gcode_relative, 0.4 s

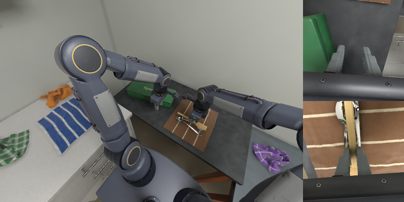R 418 30 61, 0 0 -100, 100 1 0, 11. L 375 236 82, 0 0 -100, -100 0 0, 32. Base. Camera 33 45 629, 50 36 -79, 58 -81 0

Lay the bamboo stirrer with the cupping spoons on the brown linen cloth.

T1 G91 G1 X-2.5 Y3.9 Z-25.2 A0.5 B-0.1 C2.4 S0.0
